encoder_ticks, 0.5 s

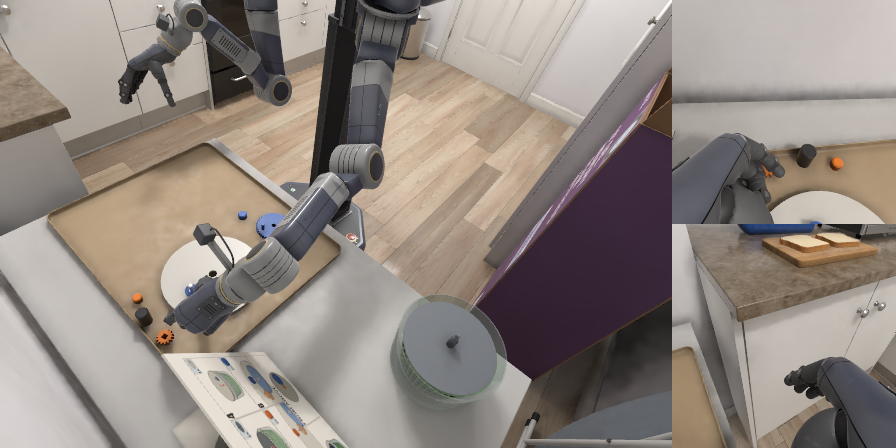R joints -65 18 70 129 -17 -90 41, 449 -198 159, 33 38 -86, 67 -74 -7, 96, tips 15 -12 123, 21 106 124, 4 106 125, -13 107 122, -28 104 102. L joints 33 59 -33 33 66 -68 2, 668 298 71, -10 -66 -74, -96 -14 26, 44, tips 15 -6 125, 15 -87 126, 6 -43 74, -10 -40 66, -21 -39 59. Torso joints 507. Base. Camera 786 674 726, -55 -37 -75, -68 72 14
1311,2250,2840,3517,1854,1024,2517,96,15,-12,123,21,106,124,4,106,125,-13,107,122,-28,104,102,2427,2720,1672,2425,2795,1280,2073,44,15,-6,125,15,-87,126,6,-43,74,-10,-40,66,-21,-39,59,507,0,0,2048

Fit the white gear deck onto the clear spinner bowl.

1311,2250,2840,3516,1854,1024,2516,96,15,-12,123,21,106,124,4,106,125,-13,107,122,-28,104,102,2419,2695,1672,2434,2788,1302,2075,44,15,-6,125,15,-87,126,6,-43,74,-10,-40,65,-21,-39,59,507,0,0,2048
